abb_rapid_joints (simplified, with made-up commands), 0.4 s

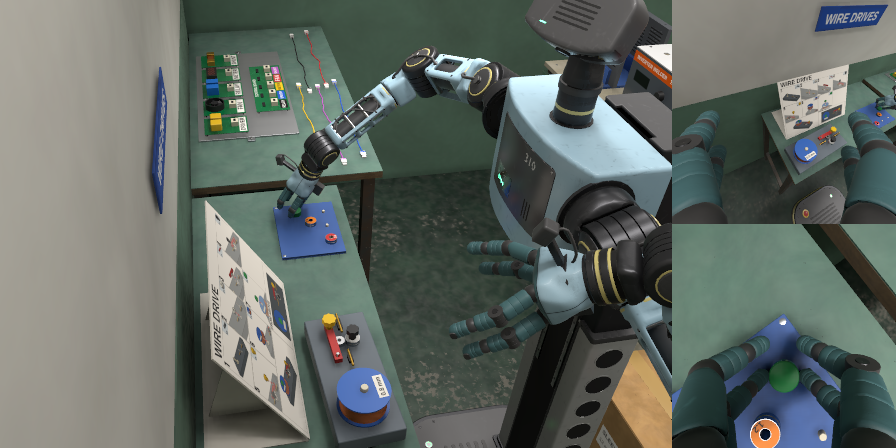R joints 33 75 -66 88 50 -44 156, 462 -519 34, 34 -25 -91, -58 -81 0, 23, tips 18 -20 131, 19 19 131, -19 23 132, -19 -23 132. L joints -23 57 84 138 -67 90 -83, 328 331 511, 74 -44 -51, -45 -89 10, 112, tips 19 66 131, 19 -66 131, -19 -66 131, -19 66 131. Torso joints 785. Base. Camera 596 837 1056, -15 -77 -62, -98 18 1
T_ROB_R: MoveAbsJ [32.9,75.4,-66.1,87.6,49.7,-44.1,156.0], v10, fine, tool0;
T_ROB_R: g_MoveTo 23.2;
T_ROB_R: Set_thumb [18.4,-20.3,130.8];
T_ROB_R: Set_index [18.6,19.1,130.6];
T_ROB_R: Set_middle [-18.6,22.7,131.7];
T_ROB_R: Set_ring [-18.6,-22.6,131.5];
T_ROB_L: MoveAbsJ [-22.7,57.3,83.6,138.3,-66.7,89.7,-82.8], v10, fine, tool0;
T_ROB_L: g_MoveTo 111.7;
T_ROB_L: Set_thumb [18.6,66.1,131.0];
T_ROB_L: Set_index [18.6,-66.1,131.0];
T_ROB_L: Set_middle [-18.6,-66.1,131.0];
T_ROB_L: Set_ring [-18.6,66.2,131.0];
Set_torso [784.6];
Set_base [0.0,0.0,0.0];

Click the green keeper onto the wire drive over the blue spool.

T_ROB_R: MoveAbsJ [35.4,81.7,-63.3,99.6,52.9,-51.2,154.1], v150, fine, tool0;
T_ROB_R: g_MoveTo 23.5;
T_ROB_R: Set_thumb [18.4,-19.8,130.9];
T_ROB_R: Set_index [18.6,19.6,131.0];
T_ROB_R: Set_middle [-18.6,17.6,130.8];
T_ROB_R: Set_ring [-18.6,-17.4,130.9];
T_ROB_L: MoveAbsJ [-22.6,57.3,83.7,138.3,-66.7,89.8,-82.8], v10, fine, tool0;
Set_base [0.0,-0.2,0.0];
